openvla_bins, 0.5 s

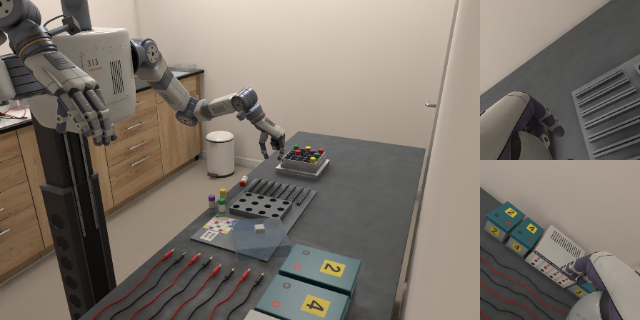R -273 -51 684, 1 92 38, 89 16 -42, 96, tips 15 -12 123, 21 106 124, 4 106 125, -13 107 122, -28 104 102. L 117 -14 1387, 3 92 38, -96 -8 28, 18, tips 15 -24 124, 15 -70 126, 6 -43 74, -10 -40 65, -22 -39 59. Base. Camera 632, -1 -92 -38

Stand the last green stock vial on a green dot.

128 128 128 128 128 128 255 128 128 128 128 128 128 128 128 128 128 128 128 128 128 128 70 158 58 129 127 129 48 128 128 128 128 128 128 128 128 128 128 128 128 128 128 128 128 128 128
